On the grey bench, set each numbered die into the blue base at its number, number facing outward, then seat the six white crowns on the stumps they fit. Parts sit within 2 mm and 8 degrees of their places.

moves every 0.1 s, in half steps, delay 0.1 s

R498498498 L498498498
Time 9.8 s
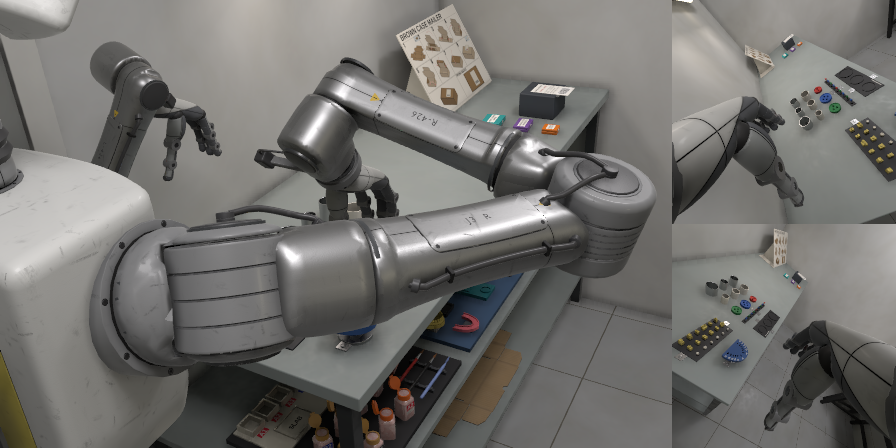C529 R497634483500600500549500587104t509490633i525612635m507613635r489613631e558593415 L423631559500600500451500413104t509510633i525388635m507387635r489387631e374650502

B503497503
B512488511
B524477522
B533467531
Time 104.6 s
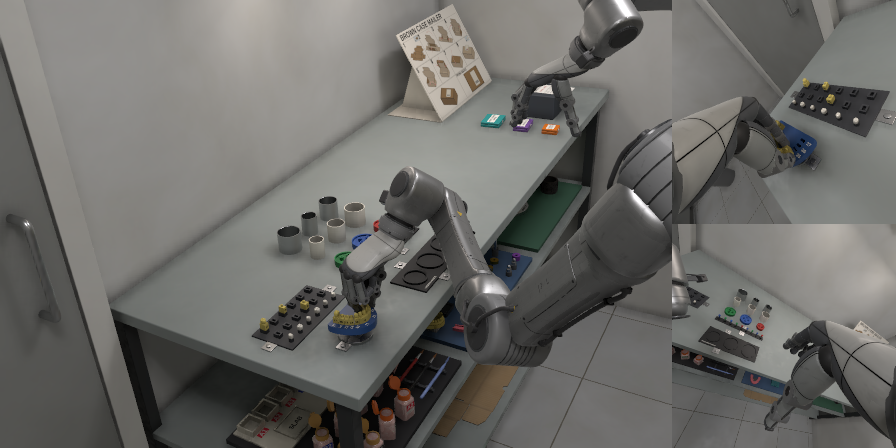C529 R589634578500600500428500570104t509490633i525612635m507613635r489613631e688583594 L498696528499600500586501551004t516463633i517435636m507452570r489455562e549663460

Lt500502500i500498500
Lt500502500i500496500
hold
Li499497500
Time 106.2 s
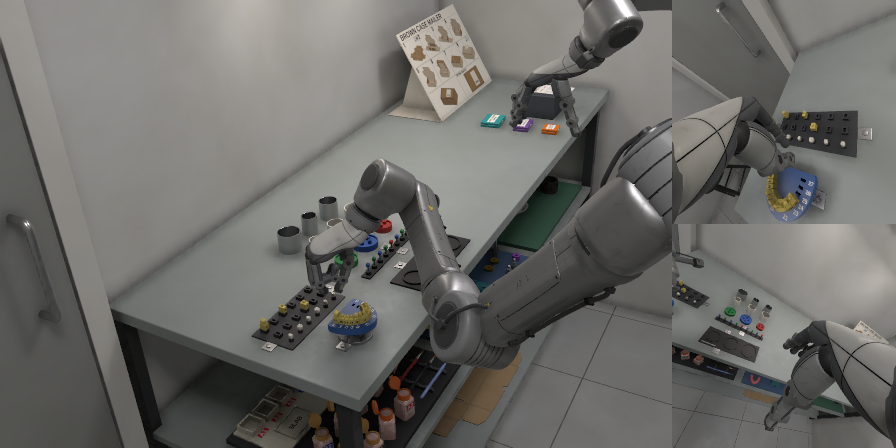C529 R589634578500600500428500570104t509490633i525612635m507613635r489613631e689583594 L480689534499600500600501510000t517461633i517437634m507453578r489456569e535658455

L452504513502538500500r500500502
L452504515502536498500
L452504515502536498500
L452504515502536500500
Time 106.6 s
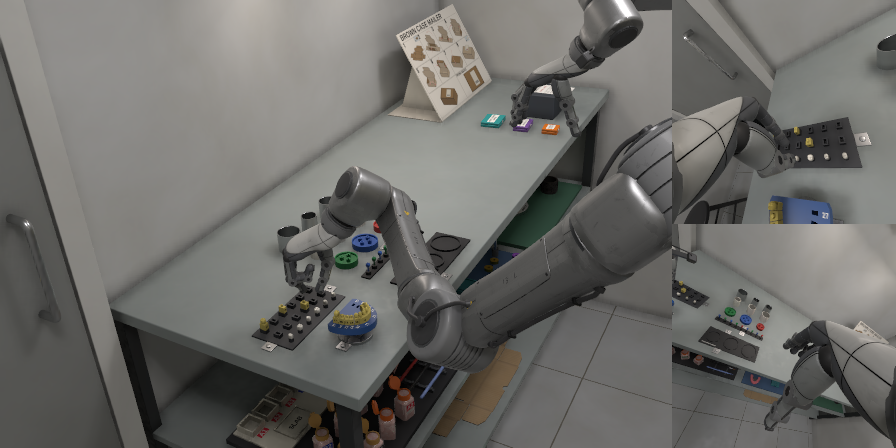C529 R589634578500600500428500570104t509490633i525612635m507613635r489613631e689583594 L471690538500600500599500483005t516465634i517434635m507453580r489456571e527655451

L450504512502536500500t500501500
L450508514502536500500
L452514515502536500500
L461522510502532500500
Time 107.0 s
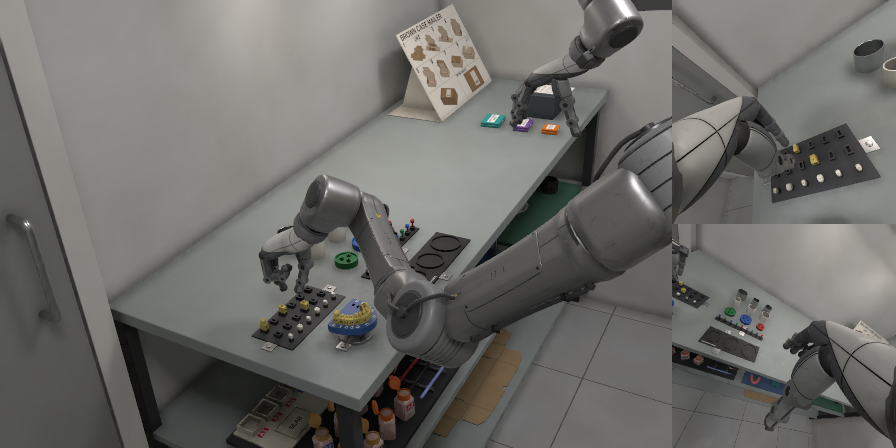C529 R589634578500600500428500570104t509490633i525612635m507613635r489613631e689583594 L460692542500600500591500458006t516465634i517434635m507453580r489456571e520650450

L476528505502524500500
L490530500502514500500
L499526496
L501516496500502500500
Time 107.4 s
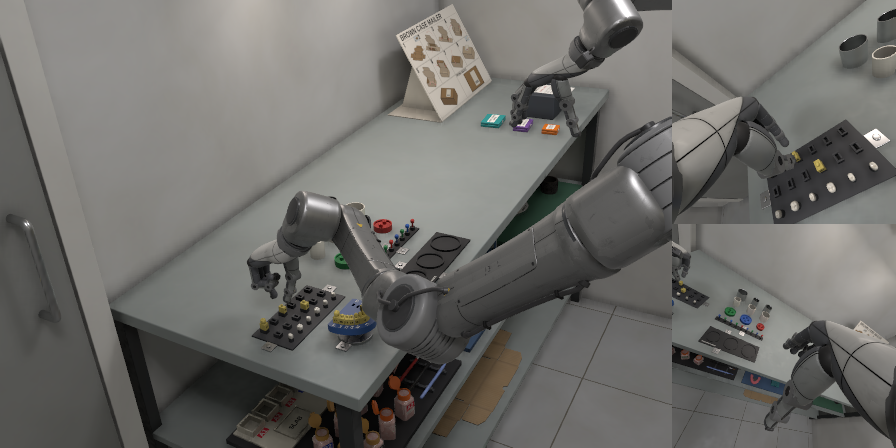C529 R589634578500600500428500570104t509490633i525612635m507613635r489613631e689583594 L457698543500600500585500448006t516465634i517434635m507453580r489456571e519649450

hold
hold
hold
hold
L501506496
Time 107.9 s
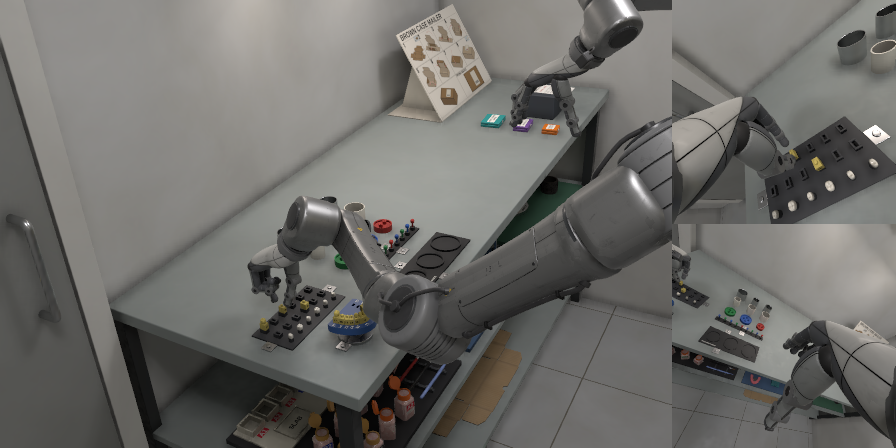C529 R589634578500600500428500570104t509490633i525612635m507613635r489613631e689583594 L457699543500600500585500447006t516465634i517434635m507453580r489456571e519649450

L501514496
L500518498
L500516498
hold
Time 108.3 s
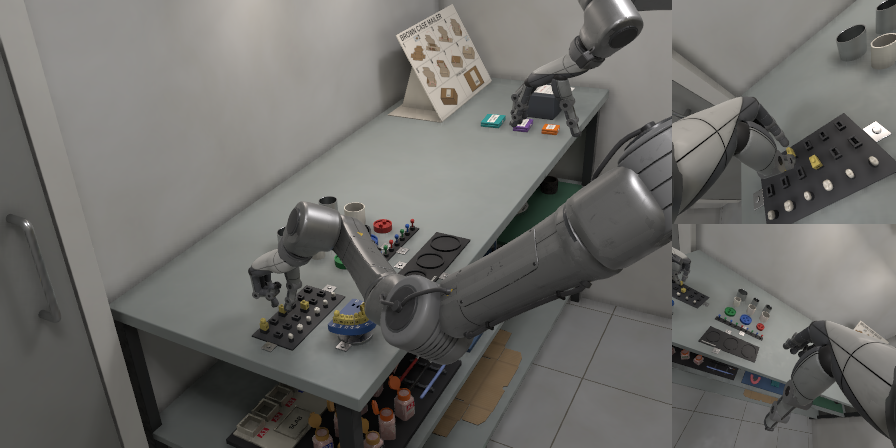C529 R589634578500600500428500570104t509490633i525612635m507613635r489613631e689583594 L457703543500600500585500447006t516465634i517434635m507453580r489456571e520649451

hold
L501498496502500500500
Lt501498500i500501500
L500498498t501496501i500503501
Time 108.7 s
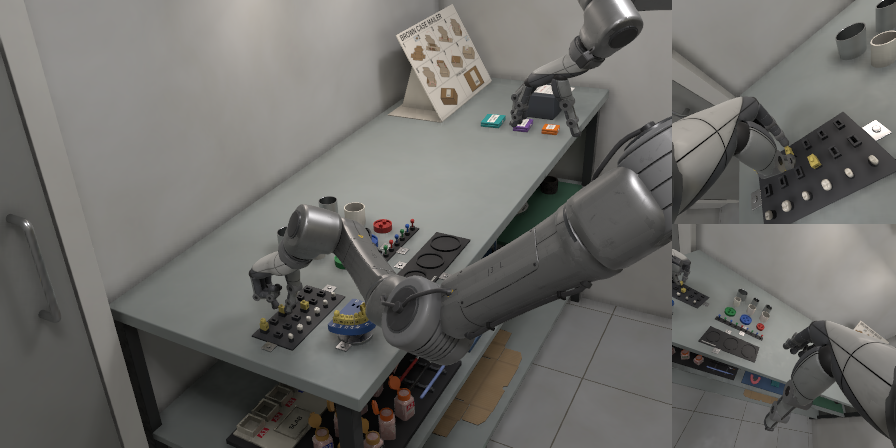C529 R589634578500600500428500570104t509490633i525612635m507613635r489613631e689583594 L457703542500600500585500447006t516465634i517434635m507453580r489456571e521650450

hold
Lt501496500i500505500
Li500503499
Lt501493498i501507498m500500498r500500498
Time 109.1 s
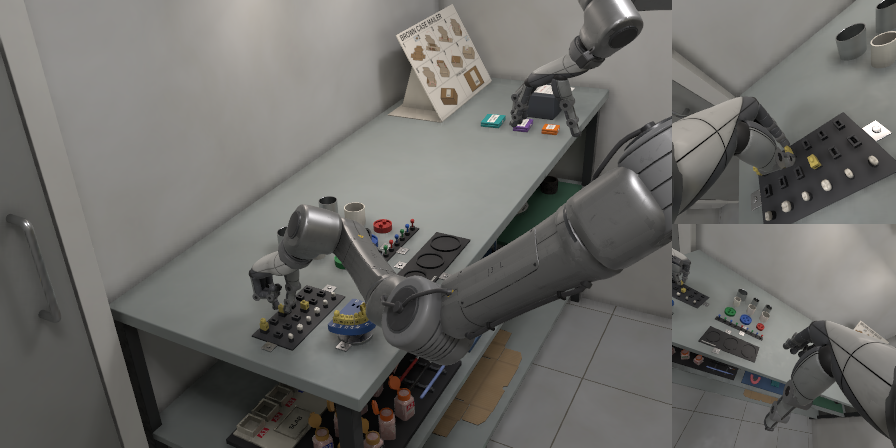C529 R589634578500600500428500570104t509490633i525612635m507613635r489613631e689583594 L457703543500600500585500447002t516463635i517436636m507453580r489456571e521650450

Lt501491497i502508497m500500496r500500497
Lt501491497i502509497r500500497
Lt501491497m500500497r500500497
Lt501491498m500500497r500500497
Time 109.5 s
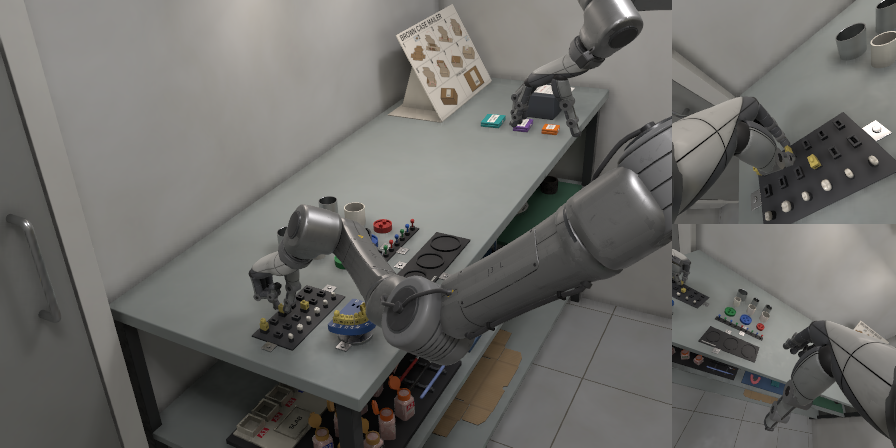C529 R589634578500600500428500570104t509490633i525612635m507613635r489613631e689583594 L457703543500600500585500447001t516462634i518437636m507453576r489456568e521650450

L501492496t501491498m500500497r500500497
L501480496t501491498m500500497r500499497
L503464496500494500500m500500497r500499497
L505450497500486500500
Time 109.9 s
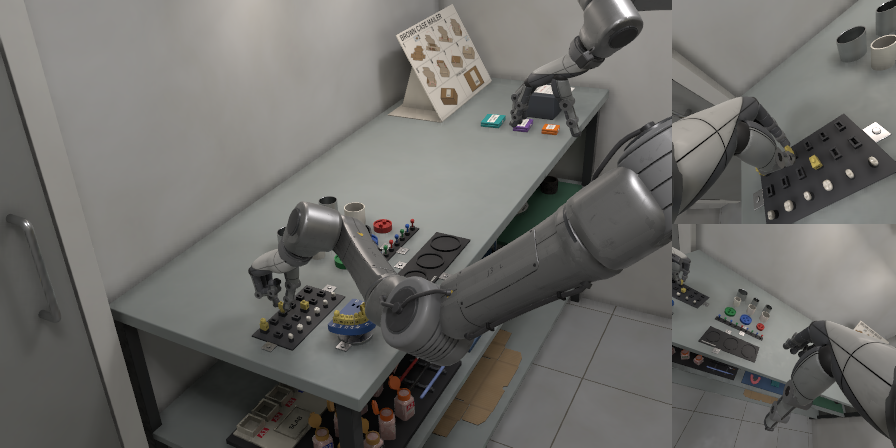C529 R589634578500600500428500570104t509490633i525612635m507613635r489613631e689583594 L457700542500600500586500449001t516462635i518437636m507453573r489456564e520649450

L511446494500476500500t501491497m500499497r500499498e498492512
L522448490500468500500e503496515
L531458488500464500500
L538468485498462500500
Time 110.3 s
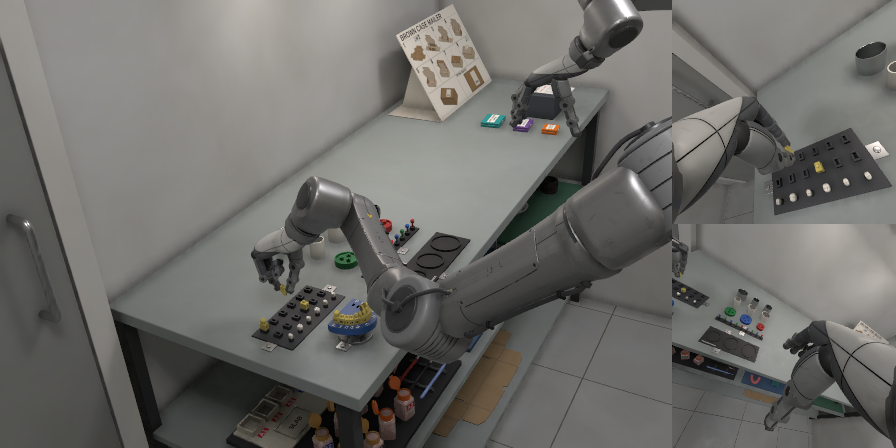C529 R589634578500600500428500570104t509490633i525612635m507613635r489613631e689583594 L462689541500600501596501471002t516462635i518437636m507452570r489455562e521650451

L542478484498462500500
L544486485498462500500
L546492483498462500500
L546496483498462500500
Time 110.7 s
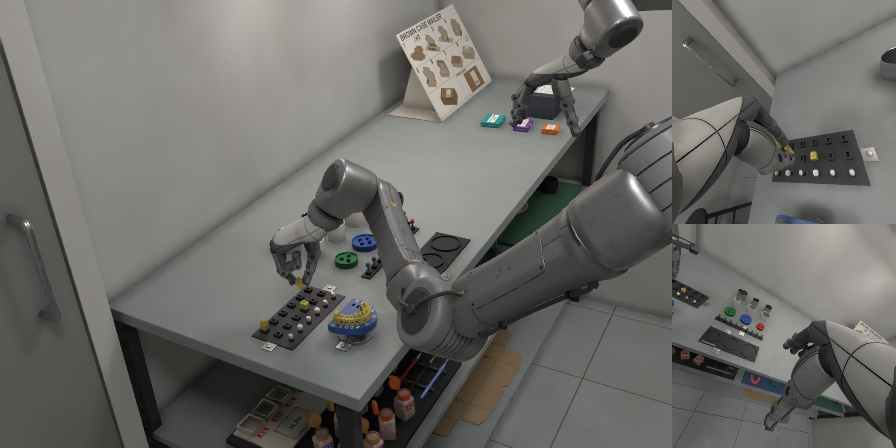C529 R589634578500600500428500570104t509490633i525612635m507613635r489613631e689583594 L470686538500600501600500495002t516462635i518437636m507452570r489455562e527653455

L546498483500462500500
L546500483500464498500
L546500483498464498500
L546498483498462500500
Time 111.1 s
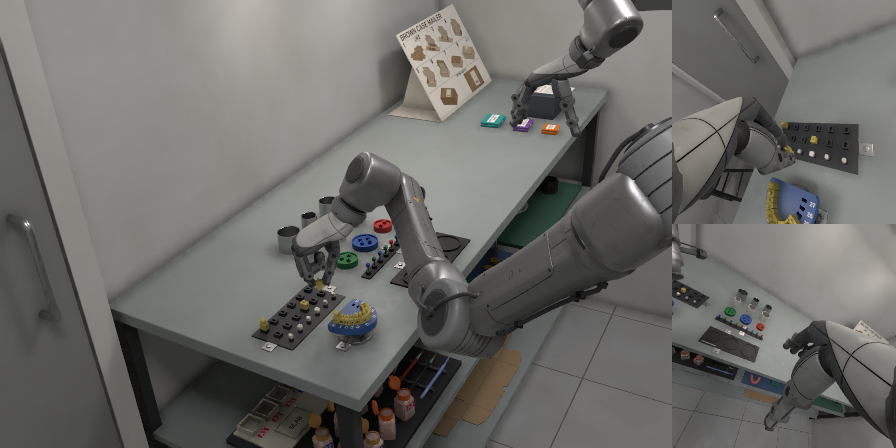C529 R589634578500600500428500570104t509490633i525612635m507613635r489613631e689583594 L479686535500600501598500521002t516462635i518437636m507452570r489455562e535656459

L546500483498462500500
L548500483498462500500e529502526
L551502482498462500500
L548504483498464500500e552506533
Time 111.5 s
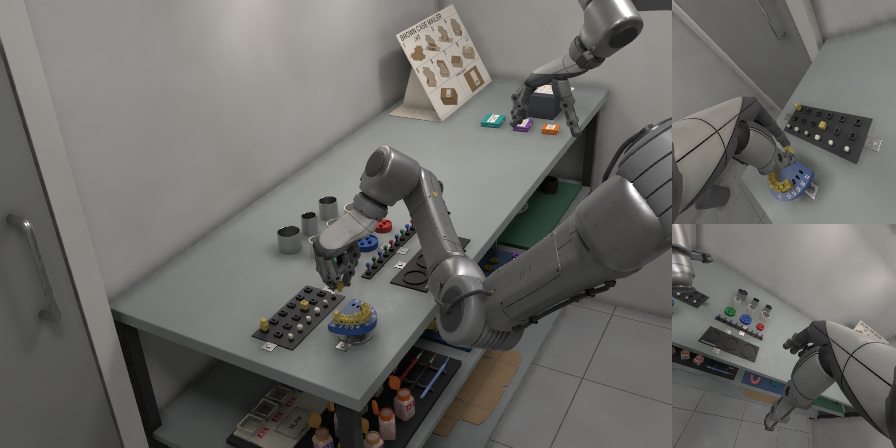C529 R589634578500600500428500570104t509490633i525612635m507613635r489613631e688583594 L489686533499600501588500547002t516462635i518437636m507452570r489455562e542658463

L542516484498468498500e566506534
L531526488498476498500
L518530493498486500500
L507526495
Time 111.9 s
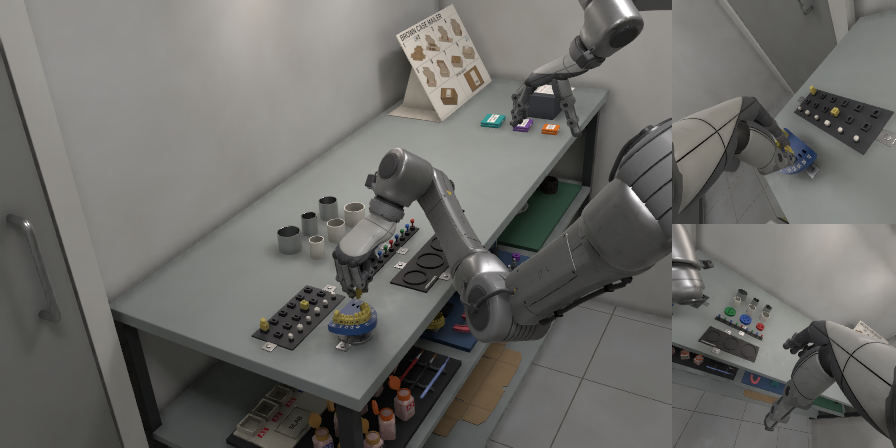C529 R590634578500600500428500570104t509490633i525612635m507613635r489613631e688583594 L496690531500600500579499562002t516462635i518437636m507452570r489455562e551659468

L501516496500498500500e494500499
L499506496e490498498
hold
hold
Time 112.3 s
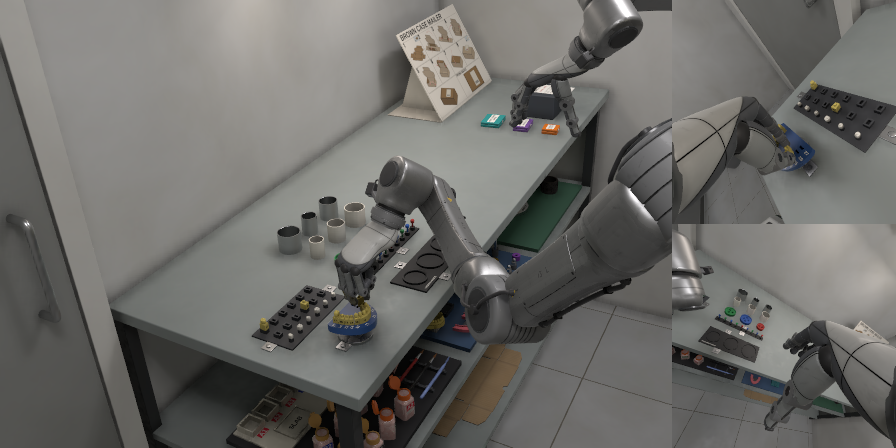C529 R589634578500600500428500570104t509490633i525612635m507613635r489613631e688583594 L496693530500600500578500563002t516462635i518437636m507452570r489455562e551659467

hold
hold
hold
L503500496497498505500
L505502495494496511500
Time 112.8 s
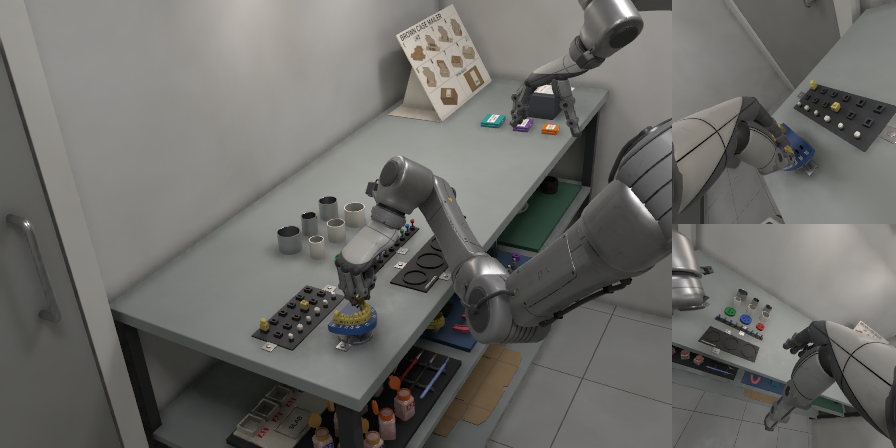C529 R589634578500600500428500570104t509490633i525612635m507613635r489613631e688583594 L496693530500600500578500563002t516462635i518437636m507452570r489455562e551659467

L507504495
L503504496
L501506496e490496500
L499506496e486496497
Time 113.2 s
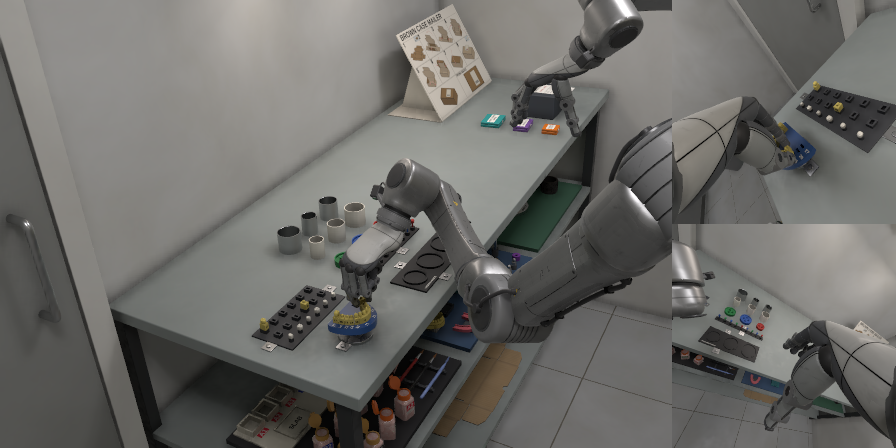C529 R590634578500600500428500570104t509490633i525612635m507613635r489613631e688583594 L497694530496600497577505564002t516462635i518437636m507452570r489455562e551659467

L499508496e488496498
L500508498e490496500
hold
hold
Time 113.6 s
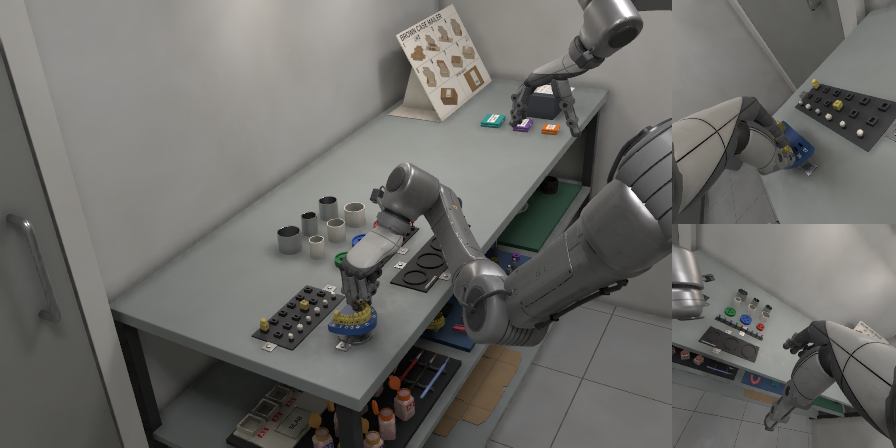C529 R589634578500600500428500570104t509490633i525612635m507613635r489613631e688583594 L497695530495600497577505564002t517462634i518436636m507452570r489455562e549659466

hold
hold
hold
Lt501496499i500504499
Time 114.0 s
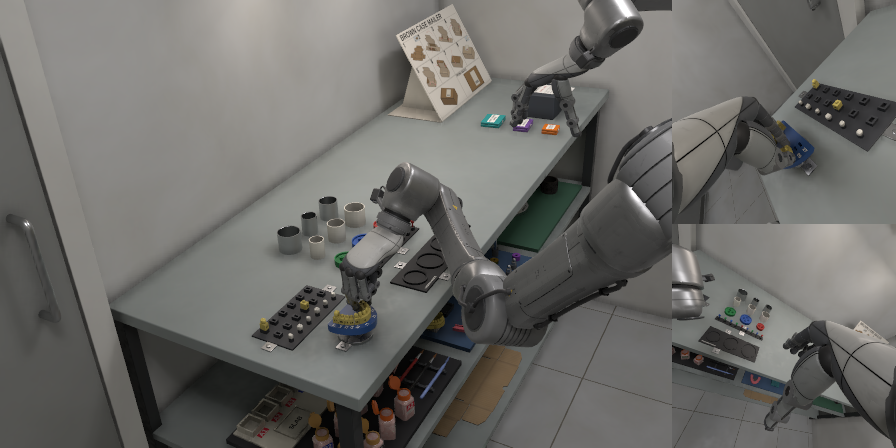C529 R589634578500600500428500570104t509490633i525612635m507613635r489613631e688583594 L497695530496600497577505564002t517462634i518436636m507452570r489455562e549659466

Lt500499500i500501500
Lt500501500i500499500
hold
Lt500502500i500500499
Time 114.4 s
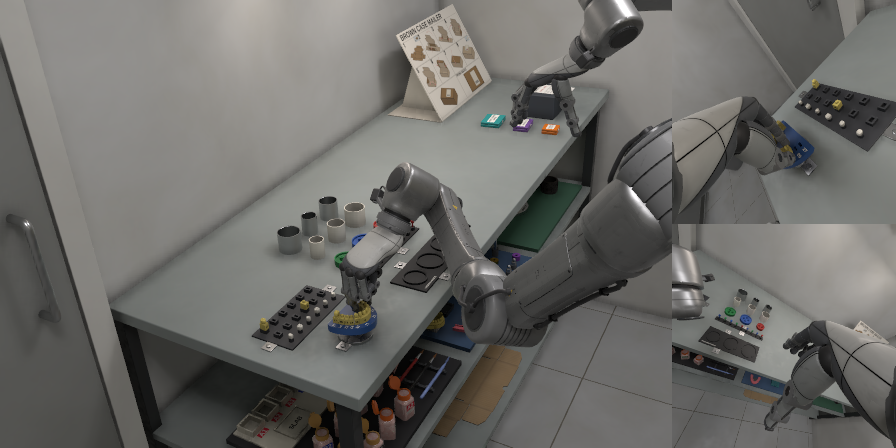C529 R589634578500600500428500570104t509490633i525612635m507613635r489613631e688583594 L497695530496600497577505564003t517462634i517434636m507452570r489455562e549659466

Lt500503500i500500499
Lt499506500i500497499
Lt499507500i500496500
Li500497500
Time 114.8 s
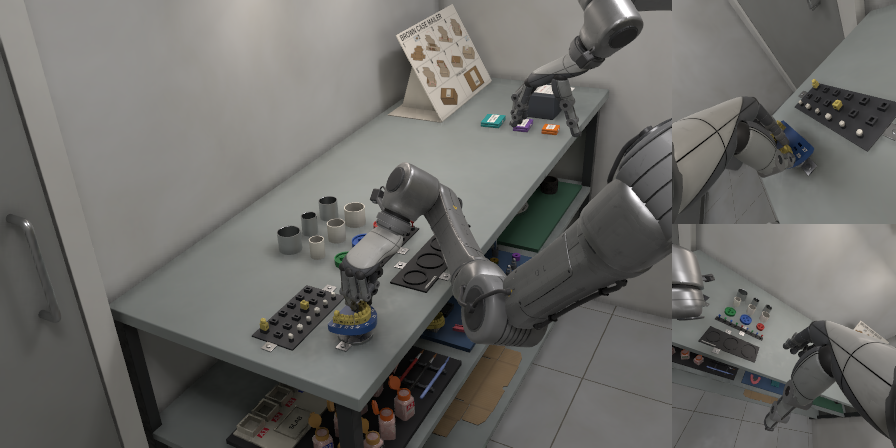C529 R589634578500600500428500570104t509490633i525612635m507613635r489613631e688583594 L496696530496600497577505564008t516465634i518431635m507452570r489455562e549659466

Lt499505501i499500501m500500501r500500501
L500490498t500500501i499501500m500501505r500501505
L501478496t500499500m500501506r500501506e515496515
L494468499500508500500m500500504r500501506e512496511
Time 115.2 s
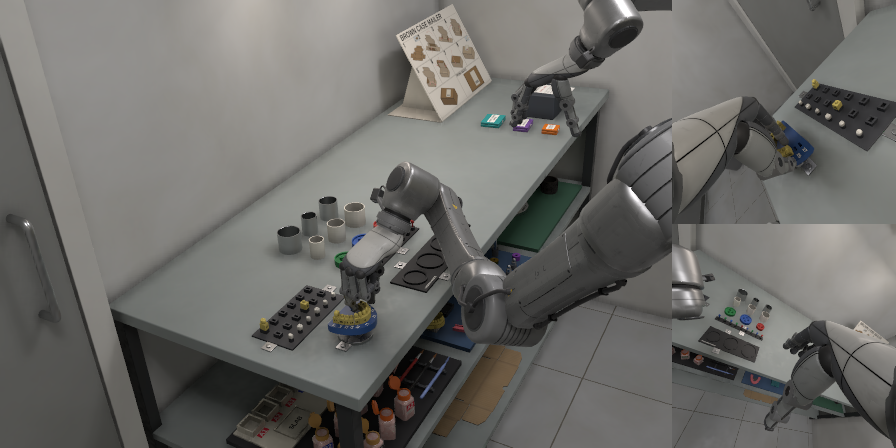C529 R589634578500600500428500570104t509490633i525612635m507613635r489613631e688583594 L496694530496600497577505564011t515469635i517431635m507453574r489456566e550659467

L487466503500522500500t500499500m499499504r500501504e489498496
L476472509500534500500m499500505r500501503e468498485
L467484513500538498500t500495499i500504499m500501503r500500501
L462494515502538498500t501498500i500501500m500500502r500500501
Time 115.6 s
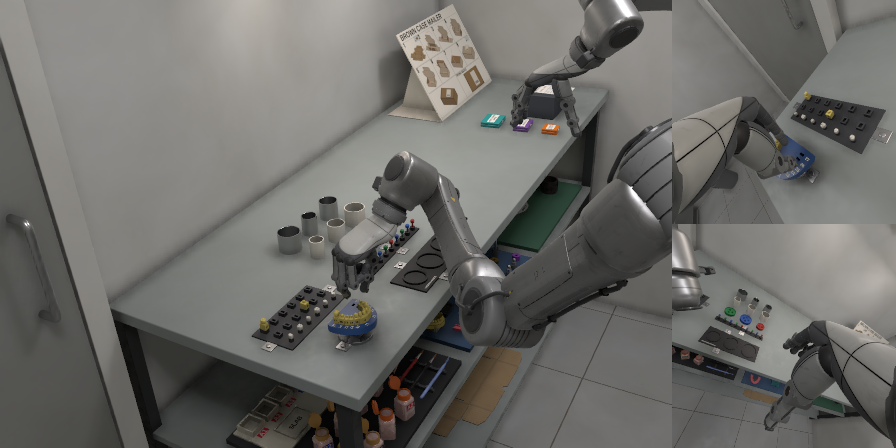C529 R589634578500600500428500570104t509490633i525612635m507613635r489613631e688583594 L492689532496600498588504546008t516467634i517432635m507453579r489457570e546659464

L464498515502540498500t500498500m500500501
L467502513502540498500t500495499i500504499m500500499r500500499
L467502513502540498500t500501500i500499500m500500501r500500501
L467502513502540498500t500497499i500503499m500500499r500500499
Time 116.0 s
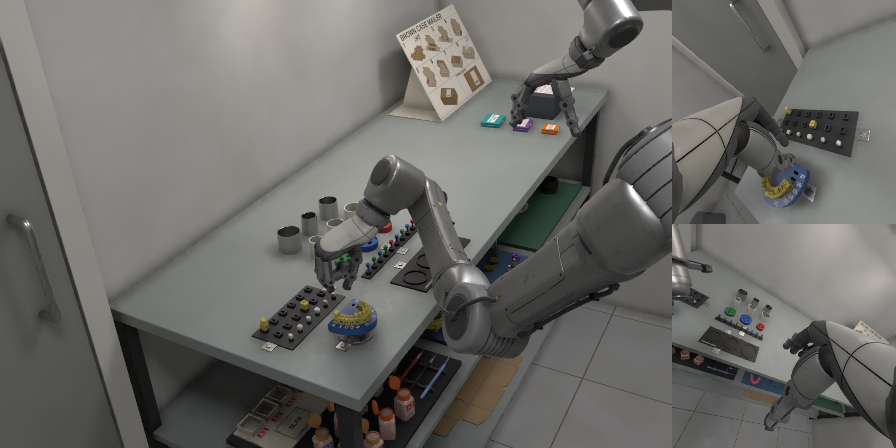C529 R589634578500600500428500570104t509490633i525612635m507613635r489613631e689583594 L484689536497600500598503519003t516463634i517434635m507453579r489457570e540659460

L469504514500540498500t500502501i500499501m500500501r500500501
L469504514502540498500t500499500i500501500e456486475
L467504513502540500500t500495499i500505499m500500498r500500498e451484471
L465504513502540498500t500501500i499500500m500500501r500500501
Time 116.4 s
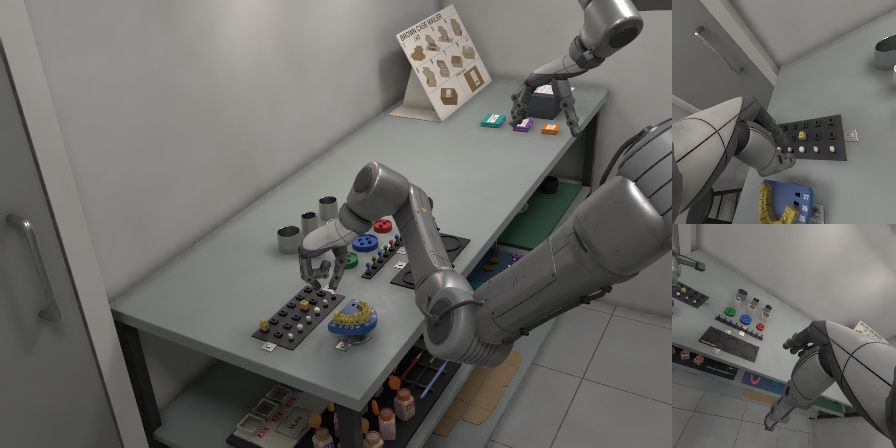C529 R589634578500600500428500570104t509490633i525612635m507613635r489613631e689583594 L478690540498600500599502490002t516462634i517435635m507453579r489457571e532657454

L467504513500540498500i500498501m500500501r500500501
L466506515502540498500t499504501
L466514515502540498500
L471520510500536498500
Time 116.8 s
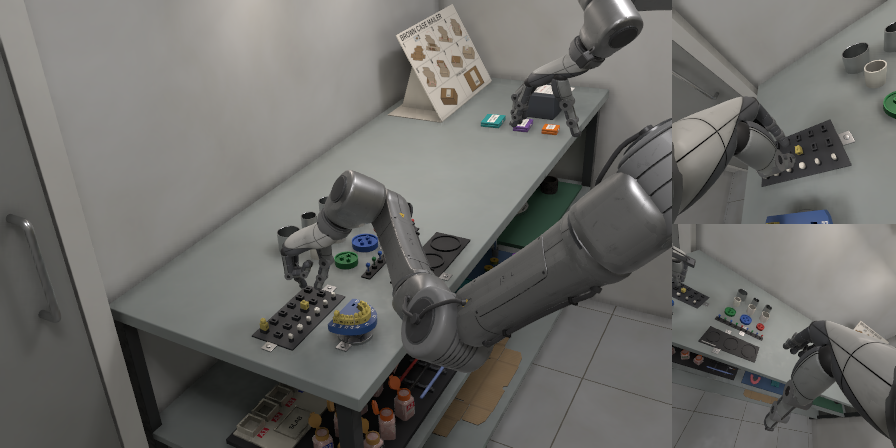C529 R589634578500600500428500570104t509490633i525612635m507613635r489613631e689583594 L471692544499600500592501462006t516465634i517434636m507453580r489457571e525654451

L480524506500532498500
L489528502502522498500
L496526497502510498500
L501518496
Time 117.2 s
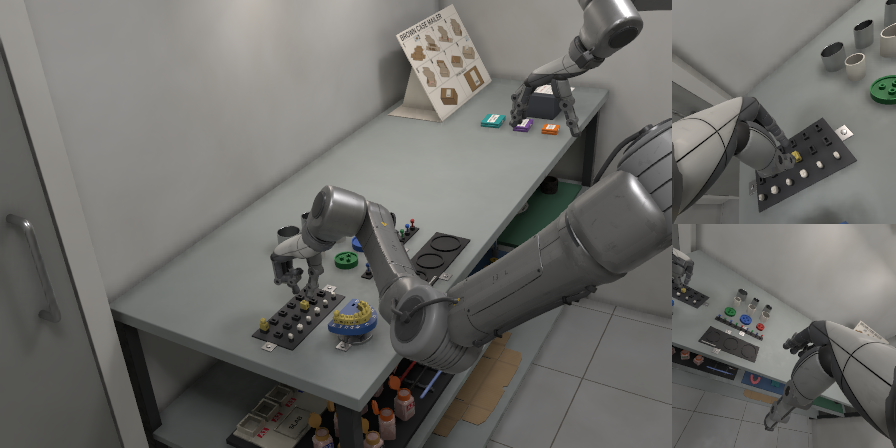C529 R589634578500600500428500570104t509490633i525612635m507613635r489613631e689583594 L468698545500600500585500447006t516465634i517434636m507453580r489457572e523653449

hold
L500500498
hold
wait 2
L501506496
